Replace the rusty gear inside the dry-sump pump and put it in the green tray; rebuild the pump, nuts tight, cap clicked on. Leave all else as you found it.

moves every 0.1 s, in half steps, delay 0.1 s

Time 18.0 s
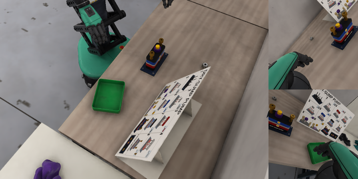C559 R460704445500600500563500422096t515488623i521606624m504606625r487607622l472604602e362663485 L538708509500600499437500578096t515512623i521394624m504394625r487393622l472396602e568688597

hold
B501497501
B505490503
B510480505
R497502495 L497500495 B516470508
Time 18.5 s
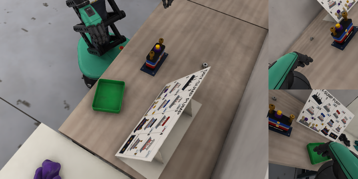C559 R460703443500600499563499423096t515488623i521606624m504606625r487607622l472604602e361663481 L537708507500600499436501577096t515512623i521394624m504394625r487393622l472396602e566688594

B521460510
B526452513
B529445515
B531441516
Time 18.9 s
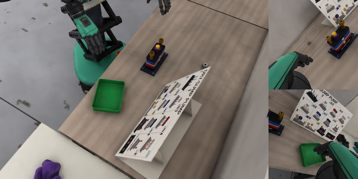C559 R457704424500600500566500425096t515488623i521606624m504606625r487607622l472604602e357662459 L531708491500600499434501575096t515512623i521394624m504394625r487393622l472396602e558688579

B532437517
B533436517
B534436517
B533439516
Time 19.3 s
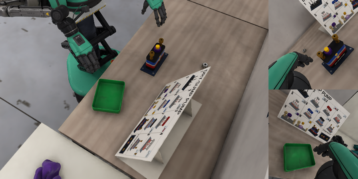C559 R453704398501600500569500428096t515488623i521606624m504606625r487607622l472604602e351662429 L524708469500600499430501572096t515512623i521394624m504394625r487393622l472396602e546688558

B530443516
B527449514
B523456512
B519464510
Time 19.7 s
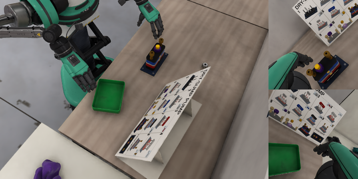C559 R451704376501600500572500431096t515488623i521606624m504606625r487607622l472604602e348663403 L520708450500600500428500569096t515512623i521394624m504394625r487393622l472396602e538688540

B513473508
B508483504
hold
hold
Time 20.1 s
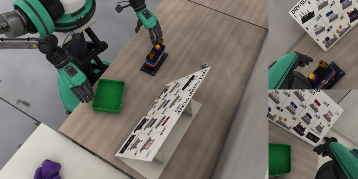C559 R450704368501600500573500432096t515488623i521606624m504606625r487607622l472604602e347663394 L518708442500600500427500568096t515512623i521394624m504394625r487393622l472396602e535688534

hold
hold
hold
hold
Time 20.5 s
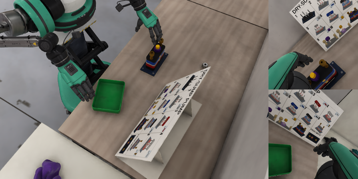C559 R451704369500600500573500432096t515488623i521606624m504606625r487607622l472604602e347663394 L518708444500600499427500568096t515512623i521394624m504394625r487393622l472396602e535688534

Lm500503500
Li498500500m500520498r500513502l500503502
Li496500500m500547483r500540494l502524507
Li495500500m502556459r502562468l506556494
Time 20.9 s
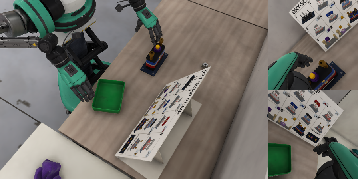C559 R450704369500600500573500432096t515488623i521606624m504606625r487607622l472604602e347663394 L518708443500600499427501568092t515512623i519394624m504416622r487409623l472402605e535688534

Lm502541454r503552450l507562465
Li498500500m502517466r502526453l504540454
Lr501505473l502511463
Ll501500487
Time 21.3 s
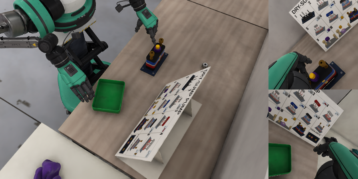C559 R450704369500600500573500432096t515488623i521606624m504606625r487607622l472604602e347663394 L518708443500600499427500568072t515512623i516395624m506456576r490460570l478462565e535688534

Lt500499500i500501500r500500496l501499494
R489498492 L506504499500498500500t500494501i500507501m500500499
R476498478 L513510500500494500500t500488501i500511501r500500499
R457498461 L520514500499492498500t500484501i500514501
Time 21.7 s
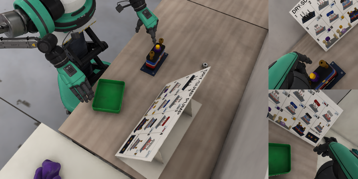C559 R448704367501600500573500432096t515488623i521606624m504606625r487607622l472604602e346665394 L519709443500600499425501567062t515506624i516402625m506456574r490460566l479461560e535688534

R442500448 L521514499499492498500t499487500i499514500
R430498436 L526518499499490498500t499488500i499513500
R425500431 L533524500499488498500t500486500i500513500
R424500428e511630495 L539528499499486498500t500486500i500513500
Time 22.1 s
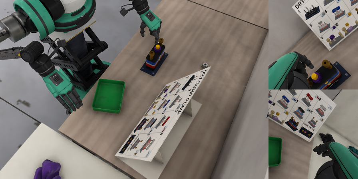C559 R435703355501600500573499432096t515488623i521606624m504606625r487607622l472604602e342690392 L525713443501600499421502561037t515490624i515418625m506456574r490460566l479461559e535690536

R421500427e511594504 L544530499499486498500t500488500i500512500
R420500429e504560509 L536524501499488498500t500491500i500505500
R425500436 L527518501499490498500t500493500i500505500
R439498447 L520512500499492498500t501498500
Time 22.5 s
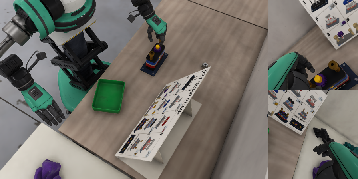C559 R420704342501600501573500432096t515488623i521606624m504606625r487607622l472604602e344705393 L532718443502600498416503554019t515477624i515428625m506457574r490460566l479461559e535692537

R456498459 L519514498499492498500t501501500i500501500
R474498477 L513510500t501491498i501510498m500500499r500500499l500499499
R489500492 Lt500499500i500501500m500500501r500500501l500499500
Lt500491498i501509498m500500499r500500499l500500499
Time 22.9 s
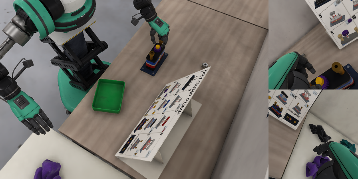C559 R414704336501600500573500432096t515488623i521606624m504606625r487607622l472604602e344707393 L535720443503600498414503551011t516472624i516435624m506457574r490460565l479461559e535693537

L500500500t499503501i499497501m500500501r500500501l500500501
R500498500
L500500500
L499498503
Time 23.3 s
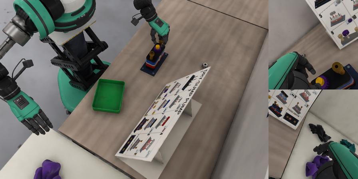C559 R414704336500600500573500432096t515488623i521606624m504606625r487607622l472604602e344706393 L535720443503600498414503551014t515474624i515433625m506457574r490460566l478461560e535693537

L499500503500498500500
L499504503
L498510501
L500512500
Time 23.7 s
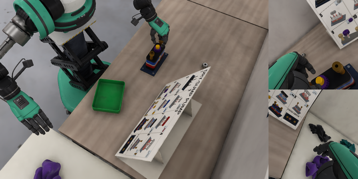C559 R414704336500600500573500432096t515488623i521606624m504606625r487607622l472604602e344706393 L535721443503600498414504551015t515474624i515432625m506457574r490460566l478461560e535693537

L500512500
L501512502
L499512503
L500512500
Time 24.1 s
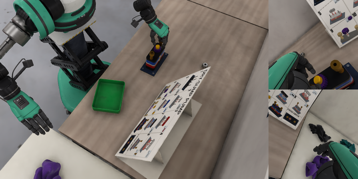C559 R414704336500600500573500432096t515488623i521606624m504606625r487607622l472604602e344706393 L535723443503600498414503551015t515474624i515432625m506457574r490460566l478461560e535694538

L500512500
L500512500
L498512501
L498512501
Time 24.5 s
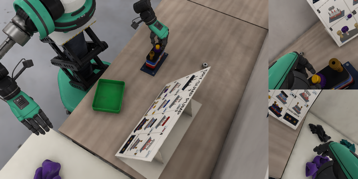C559 R414704336500600500573500432096t515488623i521606624m504606625r487607622l472604602e344706393 L535726443503600498414504551015t515474624i515432625m506457574r490460566l478461560e534695538

L500498500
Lt501501500
hold
L501502502
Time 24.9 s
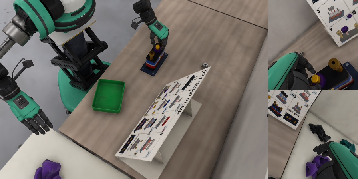C559 R414704336500600500573500432096t515488623i521606624m504606625r487607622l472604602e344707393 L535726443503600498414503551015t515475624i515432625m506457574r490460566l478461560e534695538

hold
hold
L498496501t500499500i500501500
L496492500t500495500i500505500
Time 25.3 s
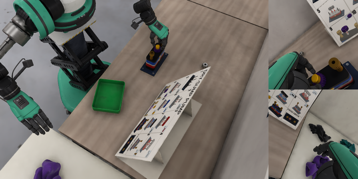C559 R414704336500600500573500432096t515488623i521606624m504606625r487607622l472604602e344706393 L535726443503600498414503551015t515474624i515432625m506457574r490460566l478461560e534695538

L496492500500502500500
Lt500496500i500505500
Lt500496500i501506500
Li500501500
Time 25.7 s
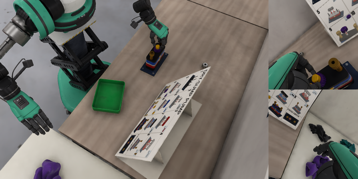C559 R414704336500600500573500432096t515488623i521606624m504606625r487607622l472604602e344706393 L534725443503600498414503551008t515470625i515437626m506457574r490460566l478461560e534695538

Lt500499500i501504499
Lt500493498i501510497m500500498r500500498l501500498
Lt501487496i502515495m500500497r500500497
Lt501485495i502517494l501500497
Lt501484495i503517494m500500497r500500497
Lm500500497r500500497l501500497
Lm500500497r500500497
Lm500500497r500500497l500500498
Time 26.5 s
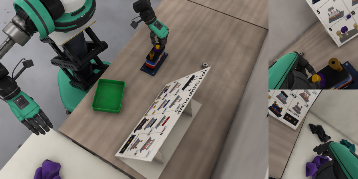C559 R414704336500600500573500432096t515488623i521606624m504606625r487607622l472604602e344706393 L534725443503600498414503551006t515469624i516438626m506456570r490460562l479460556e534695538

Lm500500497r500500497l500500498
hold
Lm500500497r500499497l500499498
hold
Lt502485495m500500497l500499498
L498494501
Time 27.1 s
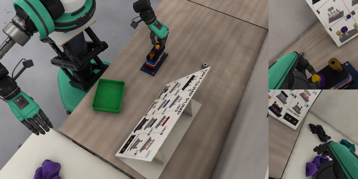C559 R414704336500600500573500432096t515488623i521606624m504606625r487607622l472604602e344706393 L534725443503600498414503551006t515468624i516438626m506456565r490459557l479460552e534695538

L498492501m500499498r500499499l500499499
L500488500
L500484500
L498482501r499498499
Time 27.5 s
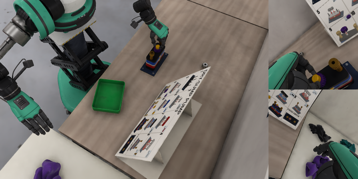C559 R414704336500600500573500432096t515488623i521606624m504606625r487607622l472604602e344706393 L534724443503600498414503551007t516469624i516438626m506455563r490459556l478459551e535694538

L499488503
hold
hold
L500500500
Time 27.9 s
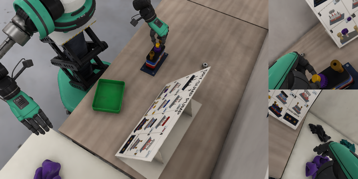C559 R414704336500600500573500432096t515488623i521606624m504606625r487607622l472604602e344706393 L534722443503600498414503551007t516469624i516438626m506455563r490457556l478458551e535694538

hold
hold
L500480500
L500460500t502486496i502515495
L500444500t502487496
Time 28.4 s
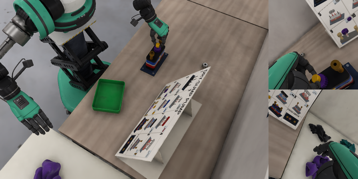C559 R414704336500600500573500432096t515488623i521606624m504606625r487607622l472604602e344706393 L534719443503600498414503551007t516469624i516438626m506455563r490457556l478458551e535693537

L502444504i502514495
L512456516i502514496
L526478536
L543506562t500488496i502513496
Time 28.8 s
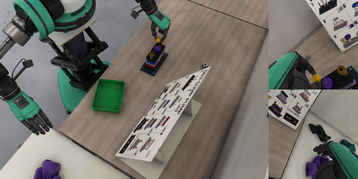C559 R414704336500600500573500432096t515488623i521606624m504606625r487607622l472604602e344706393 L536710445503600498414503551007t517469624i516438626m506455563r490457556l478458551e535690539

L552532577e480504598
L552558577t500488497
L545578567
L536598552
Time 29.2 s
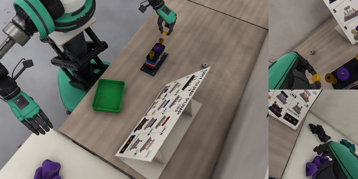C559 R414704336500600500573500432096t515488623i521606624m504606625r487607622l472604602e344706393 L546718459503600498414503551007t517469624i516439626m506455563r490457556l478458551e530692558

L527606538
L516610525
L510602515
L503582507
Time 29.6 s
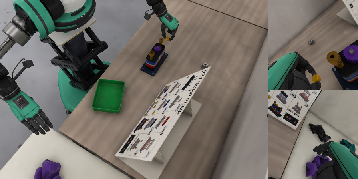C559 R414704336500600500573500432096t515488623i521606624m504606625r487607622l472604602e344707393 L551739466503600498414503551007t517469624i516439626m506455563r490457556l478458551e526695566

L500558504
L500530500
L500512500
hold
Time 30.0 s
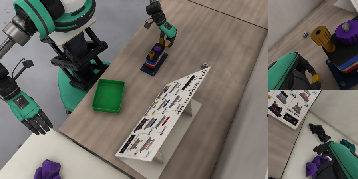C559 R414704336500600500573500432096t515488623i521606624m504606625r487607622l472604602e344706393 L551749467503600498414504551007t517469624i516439626m506455563r490457556l478458551e525697567

hold
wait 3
L500496500
hold
hold
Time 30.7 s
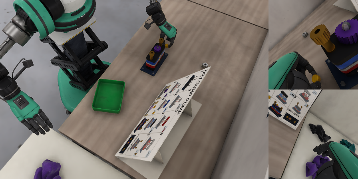C559 R414704336500600500573500432096t515488623i521606624m504606625r487607622l472604602e344706393 L551749467503600498414504551007t516469624i516439626m506455563r490457556l478458551e525697567

hold
Lt499489497i501511497
L500504500t499490497i501510497
L498510501t500491497i501509497
L498514501501500502500t500492498i501509498
